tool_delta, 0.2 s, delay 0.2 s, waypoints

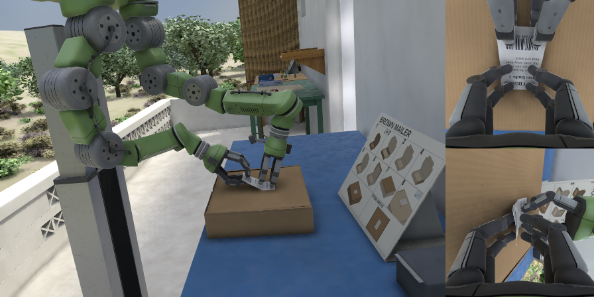R 26 422 1182, 81 59 -9, 58 -81 -6, 6, tips 18 -14 145, 18 8 144, -18 9 144, -18 -14 145. L 92 442 1172, -32 95 3, 9 0 100, 24, tips 18 21 146, 18 -20 147, -18 -19 147, -18 19 147. Base. Camera 544, -3 26 96, 99 12 0

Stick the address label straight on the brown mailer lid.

R500501500499500500499t500502500i500499500m500500500r500502499 L499500508500502502501t500500500i500500500m500493502r500504501 B500500500
